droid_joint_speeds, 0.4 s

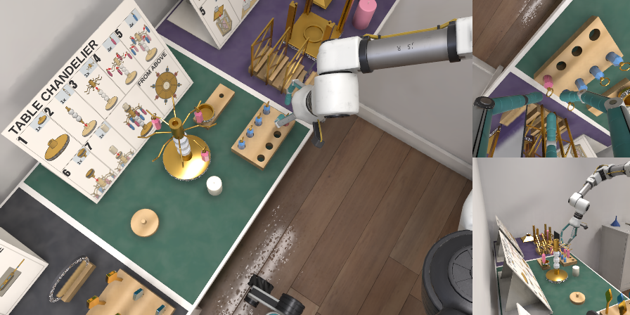R joints 67 95 -100 113 -127 48 -155, 373 -518 100, 34 -19 -92, 93 23 29, 31, tips 0 -22 200, 19 11 200, -19 11 200. Torso joints 496. Base. Camera 227 -51 1078, 19 -28 -94, -84 -54 -1

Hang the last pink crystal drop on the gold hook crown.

[-0.12, -0.16, -0.09, -0.15, -0.18, -0.17, 0.17, 0.84, 0.000, 0.005, 0.000, -0.004, -0.001, 0.000, 0.004, -0.003, 0.000, 0.000, 0.000, 0.000, 0.000]
